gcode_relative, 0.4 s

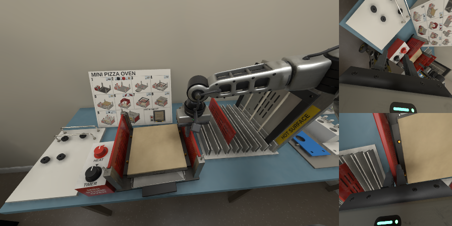R 399 -134 968, 0 0 -100, 1 100 0, 8. L 323 415 1135, 31 -40 -86, 48 -72 50, 43. Base. Head -8 42. Camera 123 -12 1344, 74 -10 -67, -14 -99 0

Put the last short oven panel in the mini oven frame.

T1 G91 G1 X-0.2 Y0.3 Z-3.2 A0.0 B0.0 C0.0 S27.8
